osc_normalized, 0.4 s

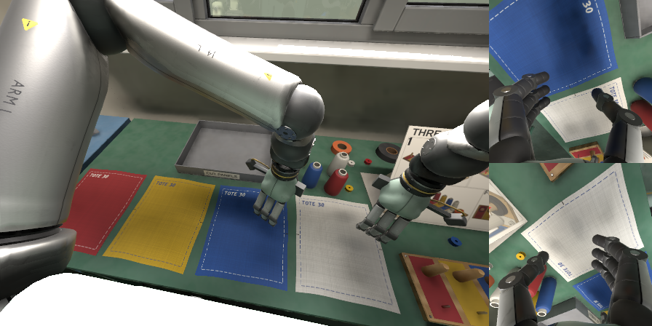R 385 -288 931, -1 1 -100, -87 49 1, 69, tips 0 -45 145, 23 42 146, 0 42 146, -23 42 146. L 386 -33 923, -1 0 -100, 87 -49 -1, 67, tips 0 44 145, 23 -41 146, 0 -41 146, -23 -41 146. Base. Camera 132 11 1373, 65 11 -75, 16 -99 0

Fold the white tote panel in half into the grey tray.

[-0.079, -0.118, -0.170, -0.005, -0.012, 0.369, -0.11, 0.000, 0.000, 0.000, 0.000, 0.000, 0.000, 0.000, 0.000, 0.000, 0.000, 0.000, 0.000, -0.075, -0.334, -0.153, 0.003, -0.003, 0.370, -0.11, 0.000, 0.000, 0.000, 0.000, 0.000, 0.000, 0.000, 0.000, 0.000, 0.000, 0.000, 0.000, 0.000, 0.000, 0.000]
